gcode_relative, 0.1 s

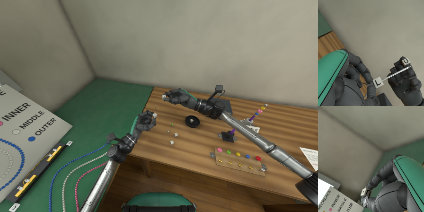R 499 -30 970, -26 96 8, 97 26 -2, 3, tips 15 34 125, 16 58 126, 7 45 64, -10 41 58, -22 41 53. L 452 12 892, 26 -95 19, -97 -26 0, 0, tips 18 -37 106, 19 -56 108, 7 -44 67, -10 -42 60, -22 -41 54. Base. Head 0 38. Camera 147 0 1281, 69 0 -72, 0 -100 0

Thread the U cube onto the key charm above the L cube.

T1 G91 G1 X-3.3 Y2.9 Z1.7 A-0.5 B0.0 C-0.1 S0.0
